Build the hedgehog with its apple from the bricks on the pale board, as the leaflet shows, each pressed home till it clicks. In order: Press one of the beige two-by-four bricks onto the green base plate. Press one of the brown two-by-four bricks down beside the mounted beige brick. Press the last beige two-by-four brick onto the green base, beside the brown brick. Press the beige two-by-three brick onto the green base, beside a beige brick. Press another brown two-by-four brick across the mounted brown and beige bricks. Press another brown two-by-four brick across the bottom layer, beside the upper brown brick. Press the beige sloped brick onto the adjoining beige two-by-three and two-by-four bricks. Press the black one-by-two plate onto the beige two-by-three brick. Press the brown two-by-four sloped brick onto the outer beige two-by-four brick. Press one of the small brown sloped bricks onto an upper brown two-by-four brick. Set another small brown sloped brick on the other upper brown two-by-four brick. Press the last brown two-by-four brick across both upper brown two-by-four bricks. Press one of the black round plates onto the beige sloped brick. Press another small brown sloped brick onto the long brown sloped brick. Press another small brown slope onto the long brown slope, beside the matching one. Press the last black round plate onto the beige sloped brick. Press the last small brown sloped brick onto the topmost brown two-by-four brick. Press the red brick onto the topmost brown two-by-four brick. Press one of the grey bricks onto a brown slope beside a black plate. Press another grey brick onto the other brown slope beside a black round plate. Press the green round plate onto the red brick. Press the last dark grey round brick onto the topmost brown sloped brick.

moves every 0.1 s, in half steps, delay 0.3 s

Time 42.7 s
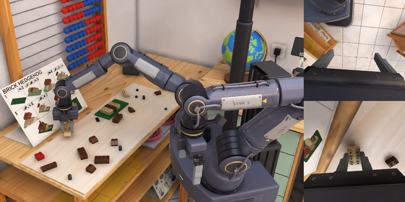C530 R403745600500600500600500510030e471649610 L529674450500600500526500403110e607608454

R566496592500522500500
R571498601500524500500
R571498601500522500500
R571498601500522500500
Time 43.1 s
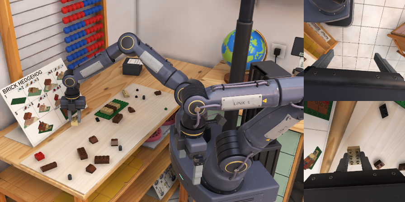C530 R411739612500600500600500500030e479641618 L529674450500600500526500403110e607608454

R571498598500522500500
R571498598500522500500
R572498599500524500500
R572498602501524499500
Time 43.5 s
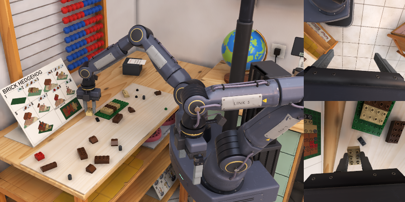C530 R426739634500600500598500482030e490635627 L529674451500600500526500403110e607608454

R570498599501522499500
R566498592500522500500
R559498582500518500500
R545500562500514500500
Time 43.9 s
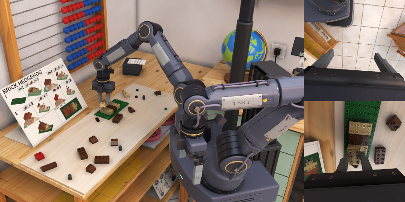C530 R442739656500600500594500466030e500633633 L529674451500600500526500403110e607608454

R529504536500510500500
R515510519
R506516506
hold
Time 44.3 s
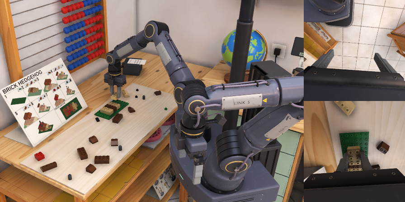C530 R454739674500600500588500453030e507634639 L529674451500600500526500403110e607608454

R501502499
hold
hold
R500514497
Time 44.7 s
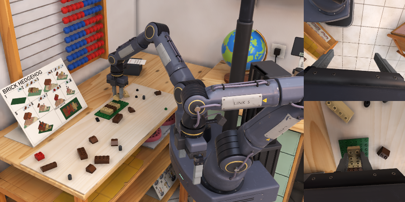C530 R456742677500600500587500451030e507636640 L529674451500600500526500403110e607608454

R499528496
R500528497
R501520499
R502512496
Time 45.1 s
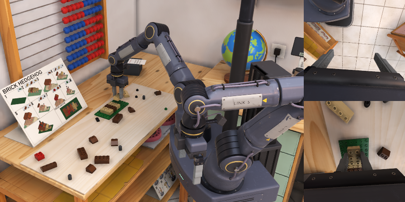C530 R456743677500600500587500451030e507637640 L529674451500600500526500403110e607608454

R499506493
R497504494
R500504497
R501506499
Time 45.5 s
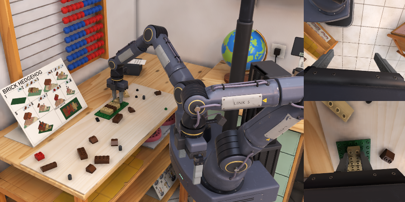C530 R455748676500600500587500451030e505640641 L529674451500600500526500403110e607608454

R501510499
R501514499
R501520499
R501520499
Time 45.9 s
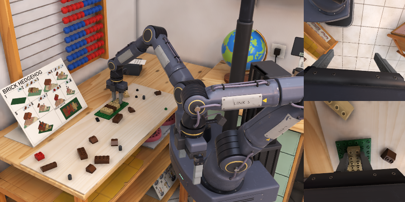C530 R455749676500600500587500451030e505640641 L529674451500600500526500403110e607608454

R501516499
hold
hold
R501508499
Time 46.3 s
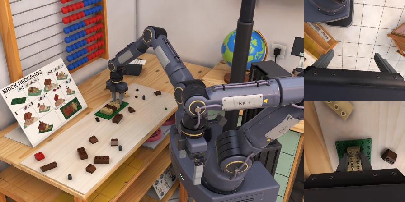C530 R455750676500600500587500451030e504641642 L529674450500600500526500403110e607608454

R501500499500500500510
R501498499
hold
hold
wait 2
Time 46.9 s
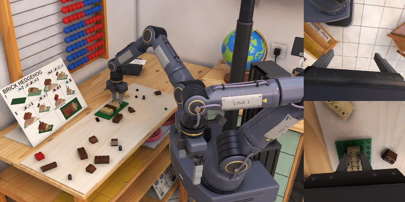C530 R455750676500600500587500451030e504641641 L529674451500600500526500403110e607608454

R501496499
R501480499e510494502
R500464497
R499454487500504500500
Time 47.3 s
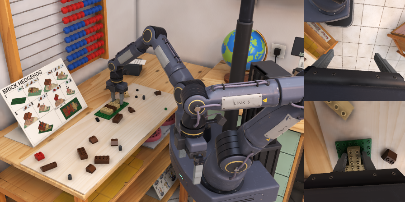C530 R455750676500600500587500451040e504641641 L529674451500600500526500403110e607608454

R494454470500506500539
R486470442500508500500
R478488416500514500500
R472498392500518500500
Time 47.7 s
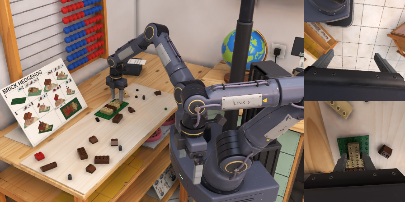C530 R454743674500600500586500450040e506637640 L529674451500600500526500403110e607608454

R472498383500518500500
R468498373500520500500
R468498373500520500500
R469498378499520501500
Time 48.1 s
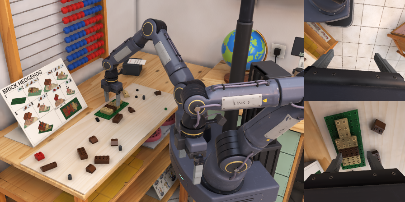C530 R449740655500600500580500441073e504630633 L529674451500600500526500403110e607608454

R469498375499520501500
R469498375500520500500
R469500375500520500500
R469500378500520500500
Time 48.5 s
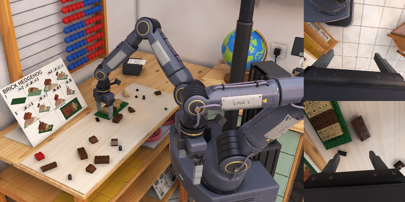C530 R442740627500600500571500429079e497625623 L529674451500600500526500403110e607608454

R469500378499520499500
R469498378499520501500
R470498379499520501500
R472498386500518500500
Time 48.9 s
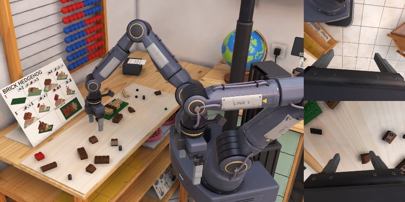C530 R435741600500600501559501419079e488624611 L529674450500600500526500403110e607608454

R473498393500516500500e467516445
R479500417500514500500
R487502449499510501500
R494510473499504501500
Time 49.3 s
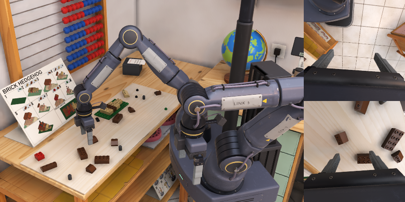C530 R428740574500600501547501412079e480626597 L529674450500600500526500403110e607608454

R499518490
hold
R501502501
hold
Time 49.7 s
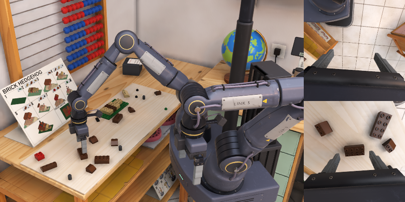C530 R425742564500600500542500409079e476628590 L529674450500600500526500403110e607608454

hold
hold
R501514501
R501528501500498500500
R501532501
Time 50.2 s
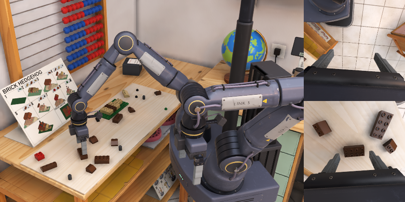C530 R425743564500600500542500409079e475629589 L529674450500600500526500403110e607608454

R500528500
R501520499
R500512500500500500460
R501504501500500500460
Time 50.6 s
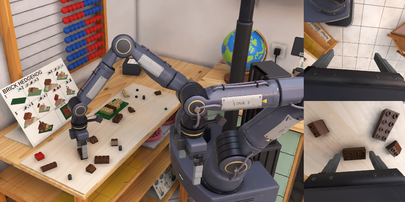C530 R425749564500600500542500409079e473632589 L529674450500600500526500403110e607608454

R503500500500500500460
R503498500499500501460
R503498500499500501460
R501498501500500500490
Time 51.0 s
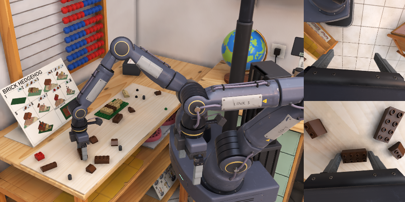C530 R425752564500600500542500409067e471635588 L529674450500600500526500403110e607608454

R500496500500500500490
R500482500500500500490
R503464503
R504442513500504500500
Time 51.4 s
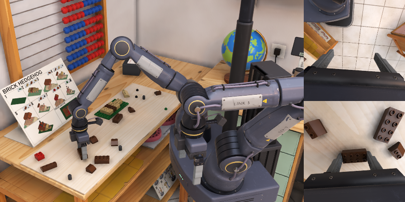C530 R425752564500600500542500409062e471634589 L529674450500600500526500403110e607608454

R508432528500508500500
R513450554500516500500
R516476581500522500500
R520492608500528500500
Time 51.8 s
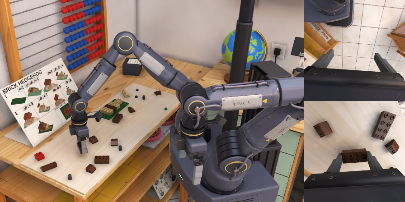C530 R425742566500600500540500409062e475630590 L529674450500600500526500403110e607608454

R521498618500532500500
R524498626501536499500
R524498624500536500500
R524498621500534500500
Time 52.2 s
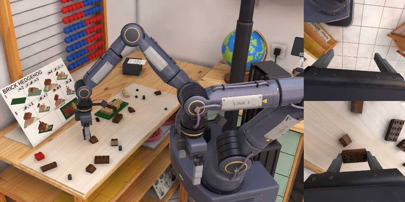C530 R429737585499600500524500403062e482624598 L529674450500600500526500403110e607608454

R524500624500534500500
R524498626500536500500
R524498624500534500500
R525498622503534500500
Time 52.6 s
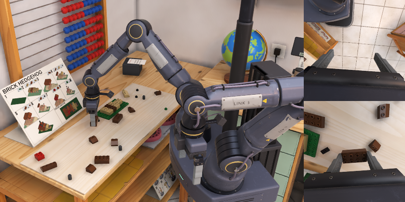C530 R434737612500600500497500400062e488623608 L529674450500600500526500403110e607608454

R524500621503534500500
R523500617500532500500
R521498607500528500500
R516498578501522501500
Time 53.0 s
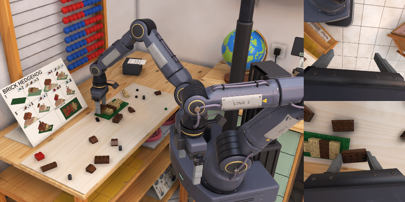C530 R439737639500600500471500404062e492625617 L529674450500600500526500403110e607608454

R511502553501516501500
R505510526
R504518507500502500500
R501512499
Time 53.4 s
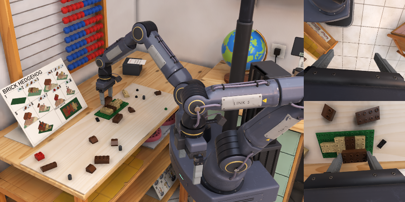C530 R442738660500600500453500412062e493630625 L529674451500600500526500403110e607608454

R501502499
hold
hold
R501506499
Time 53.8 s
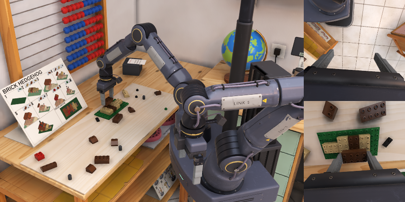C530 R443741662500600500451500413062e493633627 L529674451500600500526500403110e607608454

R501514499
R501514499
R501510499
R501506499
R501504499
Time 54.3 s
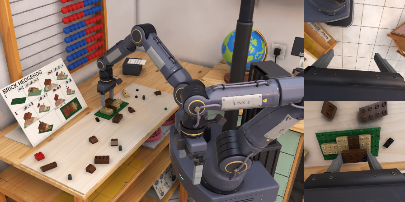C530 R443743662500600500451500413062e492634627 L529674451500600500526500403110e607608454

R501506499
R501512499
R501518499
R501526499e498516510
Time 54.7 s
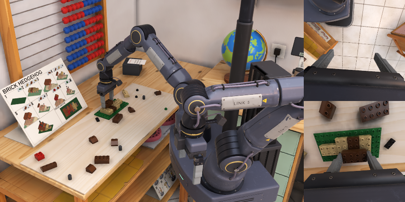C530 R443744662500600500451500413062e491635627 L529674451500600500526500403110e607608454

hold
hold
hold
R501510499
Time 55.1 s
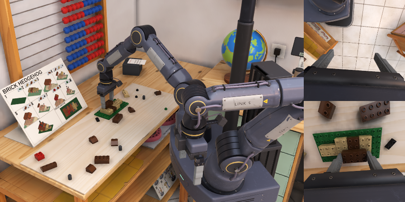C530 R443745662500600500451500413062e491636628 L529674450500600500526500403110e607608454

R501502499499500499510
R501500499
hold
hold
R503494500
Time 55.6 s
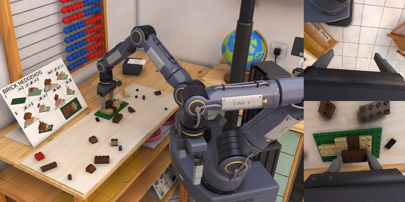C530 R443745662500600500451500413062e492636628 L529674451500600500526500403110e607608454

R503480500
R503466497
R503460486500494500500
R502460473500486500507
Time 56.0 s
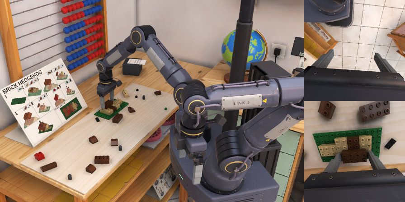C530 R443745662500600500451500413072e492636628 L529674451500600500526500403110e607608454

R503474448501472501500
R506490422500456500500
R507498400500442500500
R507498386500434500500
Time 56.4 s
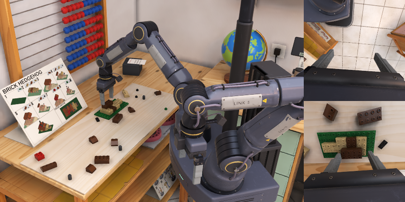C530 R443737658500600500458500409072e494630626 L529674451500600500526500403110e607608454

R507498377500432500500
R509498376500430500500
R507498377500430500500
R507498377499430499500
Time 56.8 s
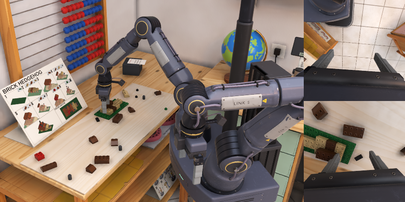C530 R444737635500600500501500400079e497623620 L529674451500600500526500403110e607608454

R507498377499432499500
R507500374500430500500
R507500377500432500500
R509498379499430499500
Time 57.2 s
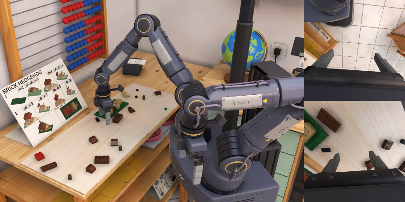C530 R445737609500600500552500415079e496619613 L529674450500600500526500403110e607608454

R509498379499430499500e472508474
R507500377499430501500
R507500388499438501500
R507500403500446500500
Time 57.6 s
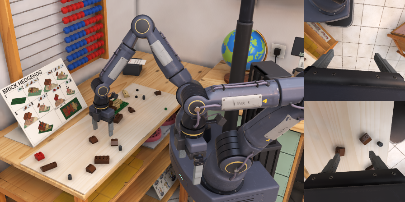C530 R447736582500600500588500453079e492618606 L529674450500600500526500403110e607608454

R506512422500456500500
R504524449500470500500
R503530477499486499500
R502526493
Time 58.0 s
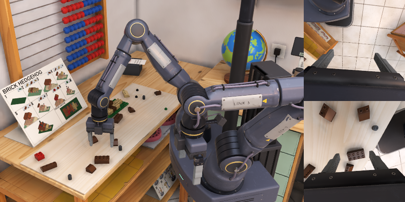C530 R448737558500600500600500496079e485621598 L529674450500600500526500403110e607608454

R500514500499500501500
R501504501
hold
hold
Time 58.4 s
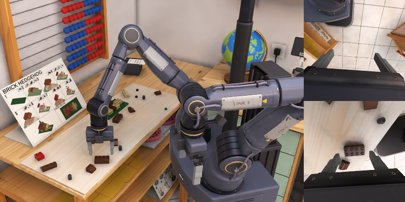C530 R448743554501600500600499506079e479625594 L529674450500600500526500403110e607608454

hold
R501512501
R503526503
R503532503
R501530501
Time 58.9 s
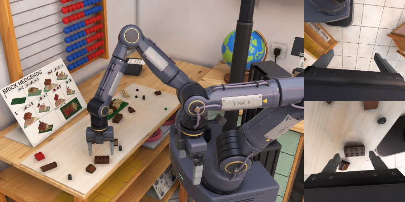C530 R448743554500600500600500506079e479625594 L529674450500600500526500403110e607608454

R501520501
R503512500500500500460
R503504500500500500460
R501500501500500500460
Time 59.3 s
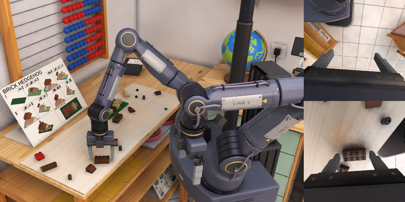C530 R448750554500600500600500506079e476629592 L529674450500600500526500403110e607608454

R501498501500500500460
R501498501500500500460
R500498500501500501490
R500496500500500503490
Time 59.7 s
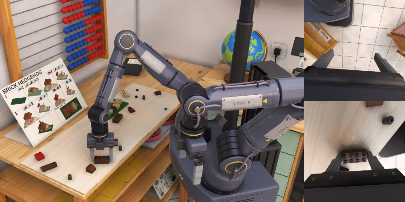C530 R448752554500600500600500506063e475630592 L529674450500600500526500403110e607608454

R503482500499500501490
R503462503500502500500
R501436516500508500500
R502420531500518500500
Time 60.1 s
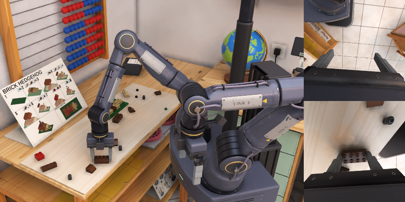C530 R448751554500600500600500506062e475629591 L529674450500600500526500403110e607608454

R504434562499536499500
R505460589499554499500
R503484610501566499500
R504494626501574499500
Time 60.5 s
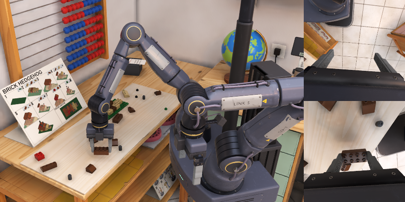C530 R448739557499600500600501499062e483622596 L529674450500600500526500403110e607608454

R504500629500576500500
R504500629500576500500
R504498629500576500500
R504498632501578501500
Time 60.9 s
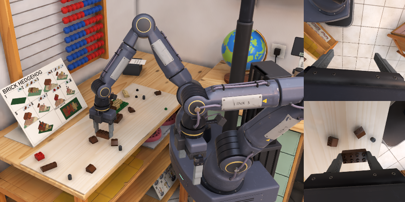C530 R449734580500600500588500453062e494616605 L529674450500600500526500403110e607608454

R505498630503576500500
R505498630501576499500e512512533
R504500629500578500500
R504500626500576500500
